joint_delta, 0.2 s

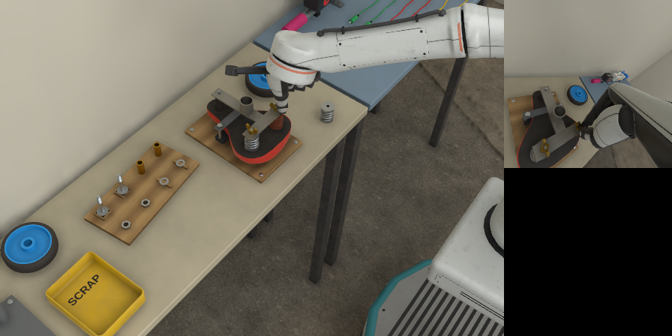R joints -28 12 97 -66 86 74, 608 132 129, 1 -4 -100, 54 -84 4, 0, tips 21 54 177, 24 73 178, 9 61 101, -14 57 90, -30 56 81. Torso joints 399. Base. Camera 53 965 1146, 38 -50 -78, -79 -61 0

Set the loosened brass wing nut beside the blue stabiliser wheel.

R509466542523412465500t502516495i501492496m500500496r499500496l501501497 B500500500
